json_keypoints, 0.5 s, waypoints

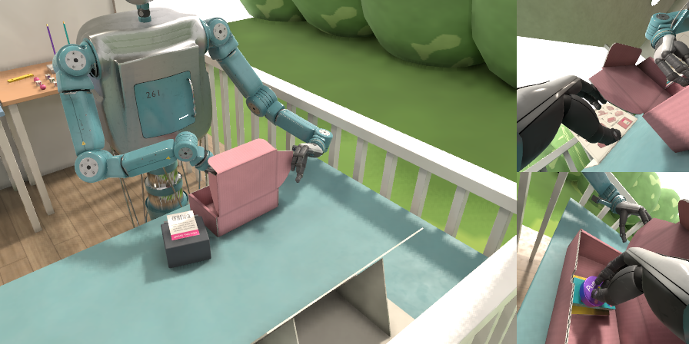R 404 49 825, 3 7 -100, 44 89 7, 9, tips 15 35 125, 21 59 125, 4 59 125. L 522 230 878, 42 -76 -50, -24 43 -87, 55, tips 15 -11 125, 21 -83 126, 4 -81 125. Base. Camera 1355 -551 1628, -67 50 -55, 61 79 -2
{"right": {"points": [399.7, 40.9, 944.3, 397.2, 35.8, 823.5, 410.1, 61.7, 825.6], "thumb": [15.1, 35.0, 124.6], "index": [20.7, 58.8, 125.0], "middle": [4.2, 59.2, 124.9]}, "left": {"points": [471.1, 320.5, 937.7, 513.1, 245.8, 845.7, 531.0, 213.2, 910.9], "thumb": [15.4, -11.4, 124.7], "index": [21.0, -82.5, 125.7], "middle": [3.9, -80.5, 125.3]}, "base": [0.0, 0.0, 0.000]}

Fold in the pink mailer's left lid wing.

{"right": {"points": [399.3, 39.8, 937.4, 395.9, 33.6, 816.6, 410.0, 61.9, 818.9], "thumb": [15.1, 32.0, 124.6], "index": [20.8, 58.9, 125.1], "middle": [4.2, 60.1, 124.6]}, "left": {"points": [446.2, 317.2, 935.7, 469.1, 228.9, 853.7, 475.7, 204.4, 897.8], "thumb": [15.5, -23.3, 124.8], "index": [20.8, -68.9, 125.8], "middle": [3.9, -69.7, 125.3]}, "base": [0.0, 0.1, 0.000]}
